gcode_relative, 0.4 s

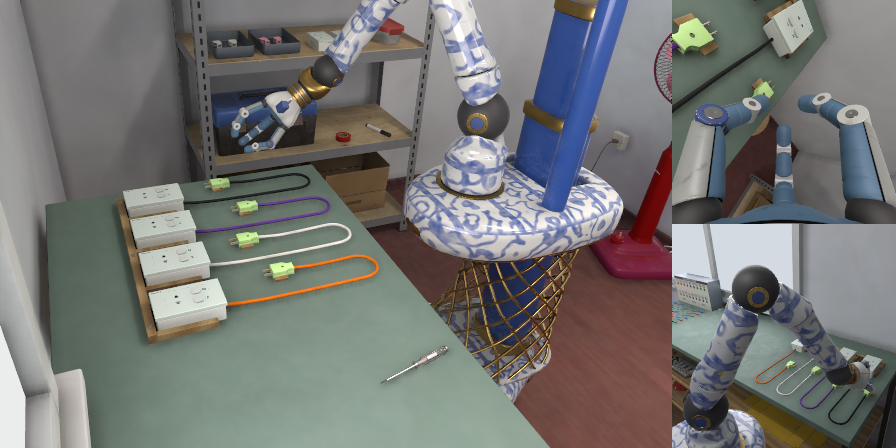R 539 -234 114, 82 -1 -58, 28 -87 41, 35, tips 0 -25 147, 22 13 147, -22 13 147. Base. Camera 862 966 686, -36 -76 -54, -92 40 5

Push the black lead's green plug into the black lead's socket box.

G91 G1 X0.9 Y0.1 Z-8.2 A0.0 B0.0 C0.0 S34.9
